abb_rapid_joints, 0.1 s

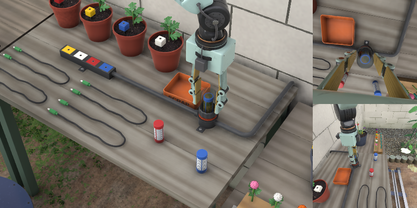R joints -39 53 85 0 42 128, 724 561 100, 0 0 -100, 100 1 0, 65. Torso joints 162. Camera 1289 -446 1254, -43 56 -71, 82 57 -4
MoveAbsJ [-38.9,53.5,85.1,0.0,41.6,128.2], vmax, fine, tool0;
g_MoveTo 65.4;
Set_torso [162.4];

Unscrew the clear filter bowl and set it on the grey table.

g_MoveTo 25.4;
